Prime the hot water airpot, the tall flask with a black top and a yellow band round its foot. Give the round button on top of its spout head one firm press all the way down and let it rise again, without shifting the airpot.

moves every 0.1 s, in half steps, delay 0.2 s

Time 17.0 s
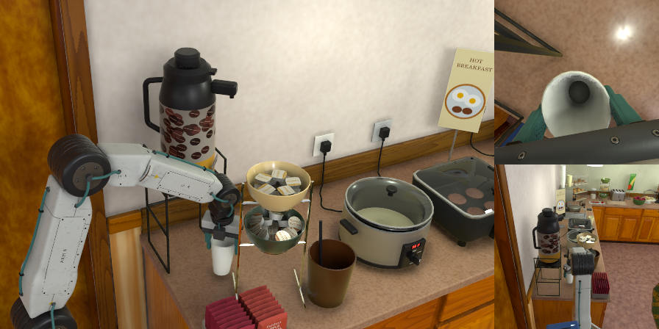C532 R499784584503599513598500481074

R527502524494466500500
R523500521496466500500
R523498519497464499497
R520498518500464500500
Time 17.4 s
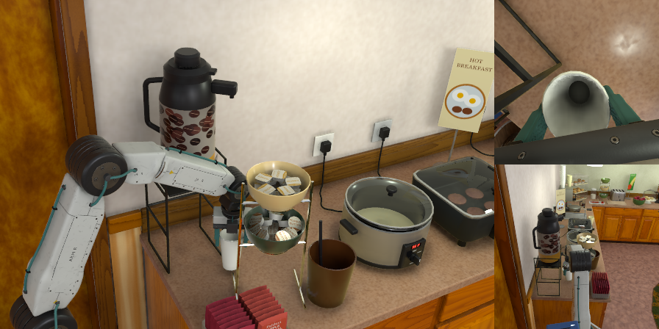C532 R505785590500600508600500507073

R516500517500464500500
R514502518503464501500
R512500519504464500497
R507500519505464502500
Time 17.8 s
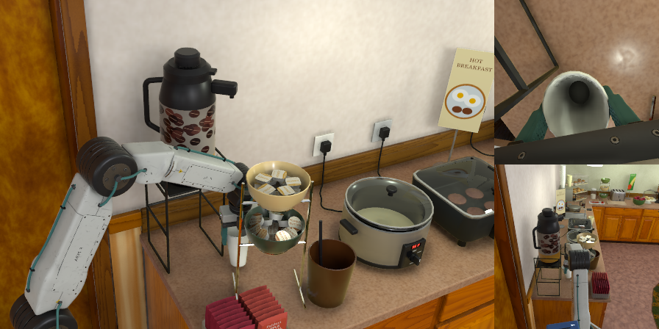C532 R509784594497600508594500535072

R504498520505464502500
R502500521506466504500
R497500520507466506500
R495500519507466508497
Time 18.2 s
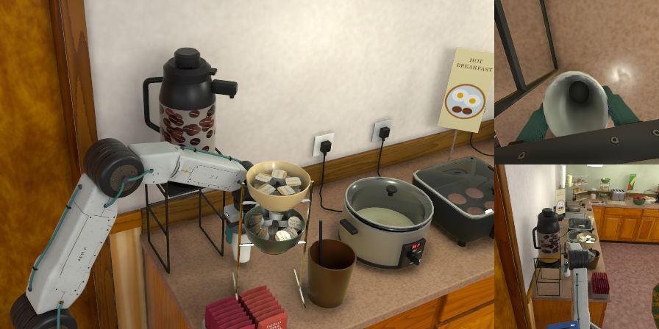C532 R510784598493599511581500559070

R494498517509468507500
R493500516507472508500
R493498514507478508500
R494500511506482509500
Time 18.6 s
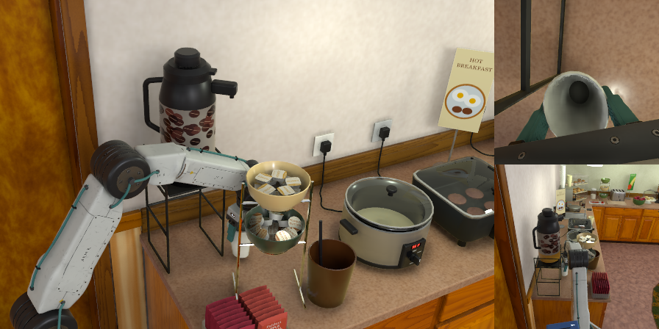C532 R509784602484598513564500577069

R494498507505484507500
R496500506504488505500
R497498503501494504497
R499500503501498502500
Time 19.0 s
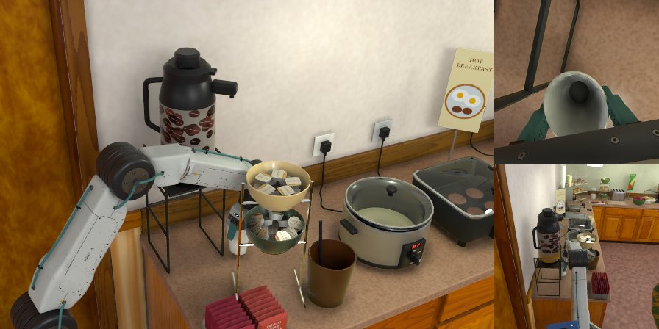C532 R508784604478596515554500584069

hold
hold
hold
hold
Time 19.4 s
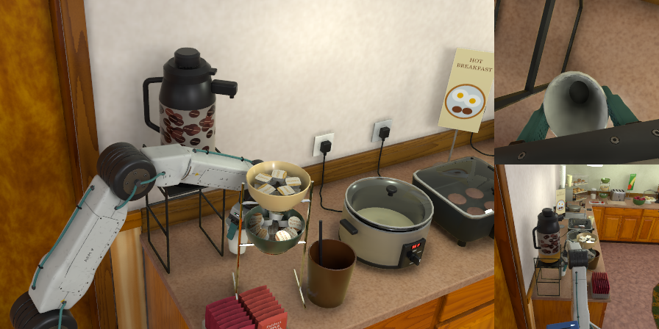C532 R508784605477596515553500584069

hold
hold
hold
R498504501
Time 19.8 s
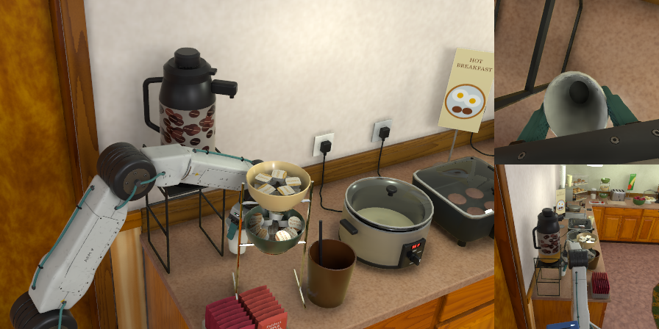C532 R508784605477596515554500584068

R496510501
R496516501
R498520501
R498518501
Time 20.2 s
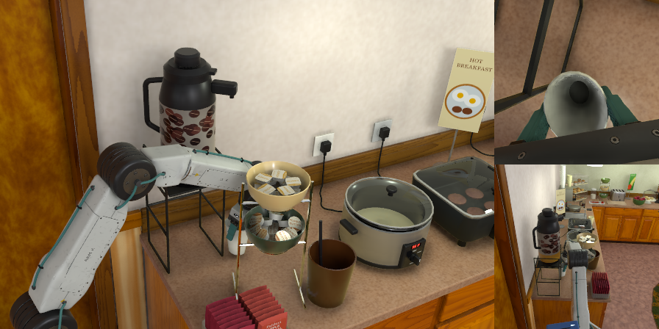C532 R507786605477596515554500584068

R498514501
hold
hold
hold
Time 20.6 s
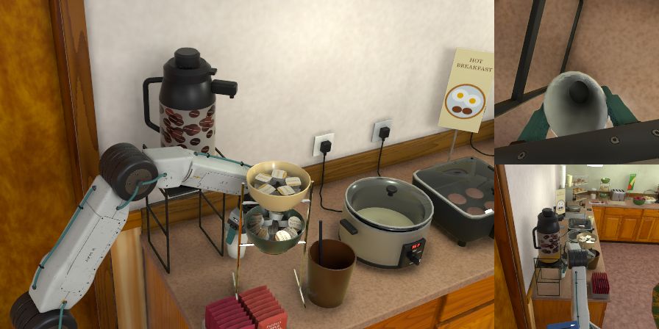C532 R507789605477596515554500584068

R500500500500500500531
hold
hold
hold
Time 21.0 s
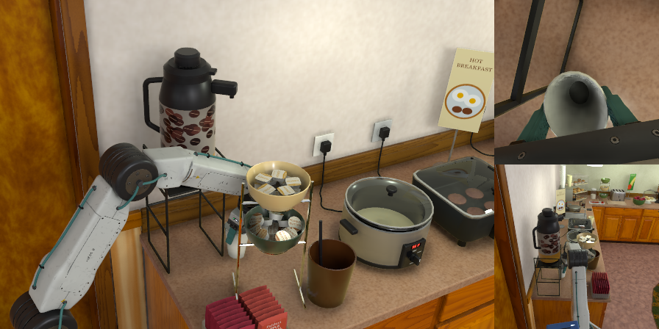C532 R507789605477596515554500584068

hold
hold
hold
hold
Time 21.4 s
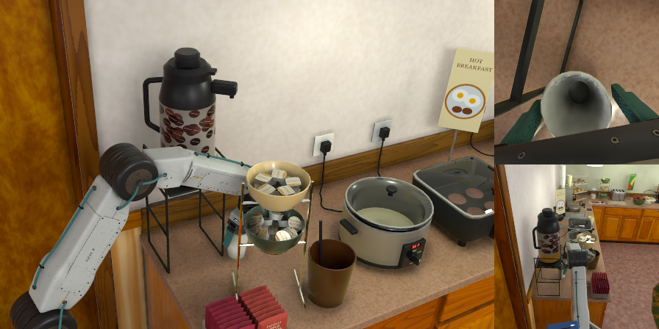C532 R507789605477596515554500584099

R502494499
R504484499
R507468497499500496500
R509450496495502493500
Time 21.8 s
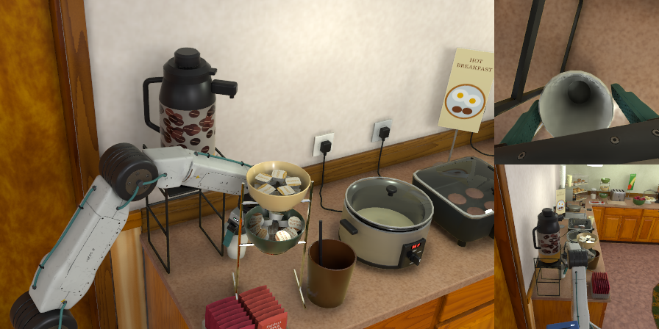C532 R507788605477596515554500584099

R511432500494504491500
R514416503493508488500
R516404502491512489500
R517396500493516492500
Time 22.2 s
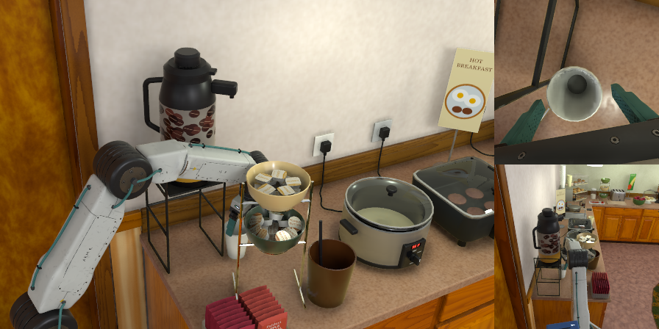C532 R510773605484598512556499583099

R516392498497520497500
R513392495501524502500
R510392494504526505460
R506390493507526506460
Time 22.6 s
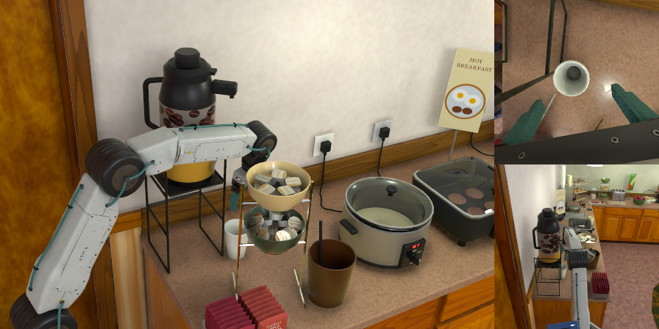C532 R513750604488599511568500573099

R501392491510528509460
R499394487513530510460
R497394482515530511460
R492394480517530510460
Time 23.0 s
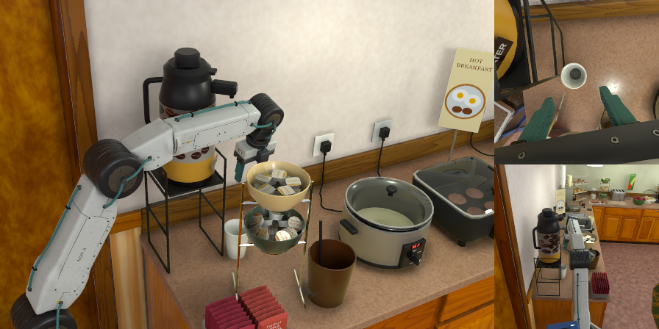C532 R514726602486597521583500557059

R486394476518530508460
R479398474518530508460
R469400472518530508481
R461404473516528507500
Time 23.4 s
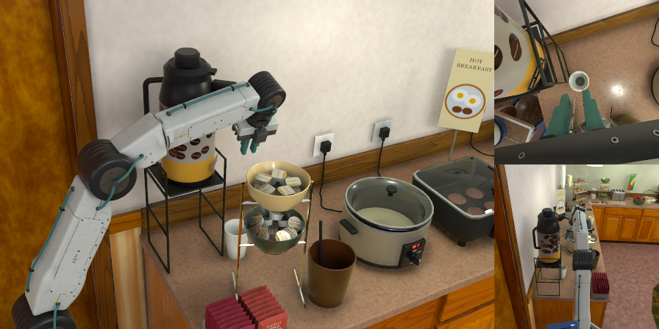C532 R511702597486592537593500536001

R455404473514526503500
R452406476514526503500
R449406480514524503500
R448408482513524501500
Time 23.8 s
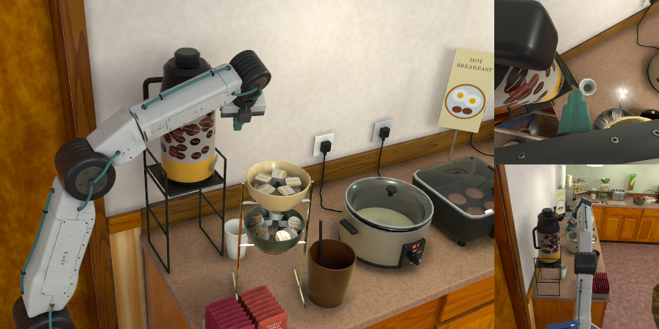C532 R501681591492586550599500515000

R445408486513526501500
R444408490515526500500
R443408497514524498500
R439408503513524499500
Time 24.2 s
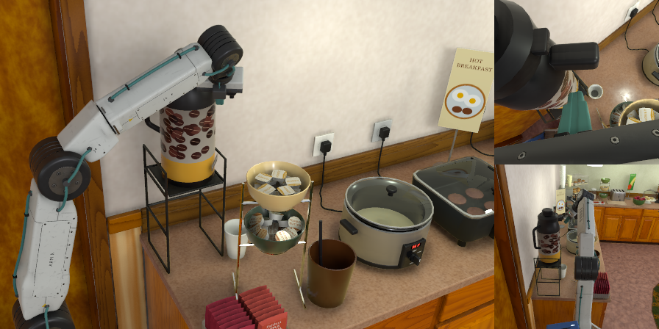C532 R490661588502581559600500496000

R439416514513524499500
R441424524512524497500
R446434531512520497500
R458450534510516498500
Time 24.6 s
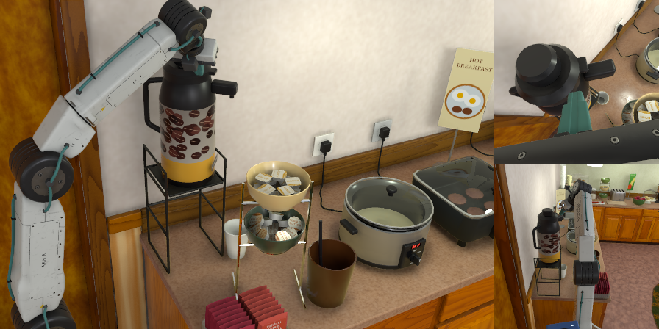C532 R476642591515575565597500477000

R472466533506512498500
R483478526504508499500
R492488516
R497496508502500499500
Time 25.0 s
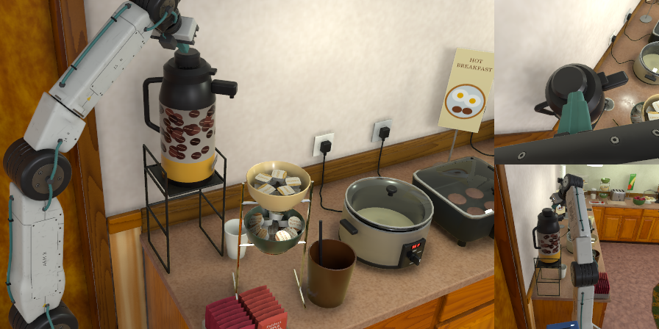C532 R469633598523571567595500468000

hold
hold
hold
R502500506
